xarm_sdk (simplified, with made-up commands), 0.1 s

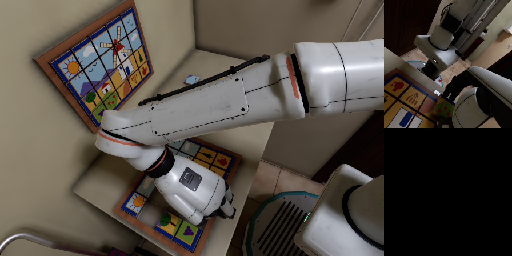R 414 294 901, 0 -2 -100, -96 -27 1, 50, tips 21 32 177, 34 103 178, 9 103 178, -15 61 80, -31 60 72. Base. Camera 291 413 1437, 46 -39 -79, -72 -69 -8
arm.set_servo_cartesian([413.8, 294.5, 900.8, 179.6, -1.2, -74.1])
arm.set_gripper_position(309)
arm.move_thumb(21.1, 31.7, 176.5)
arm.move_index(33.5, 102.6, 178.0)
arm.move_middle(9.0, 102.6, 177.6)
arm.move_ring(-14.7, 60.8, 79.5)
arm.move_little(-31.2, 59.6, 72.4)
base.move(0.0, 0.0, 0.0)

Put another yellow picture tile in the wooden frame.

arm.set_servo_cartesian([411.6, 319.6, 894.8, 180.0, -0.2, -74.5])
arm.set_gripper_position(216)
arm.move_thumb(21.7, 48.6, 172.6)
arm.move_index(32.7, 94.8, 176.8)
arm.move_middle(8.7, 94.5, 175.4)
arm.move_ring(-15.0, 61.3, 79.1)
arm.move_little(-30.3, 59.0, 72.1)
base.move(-0.2, -0.2, 0.0)
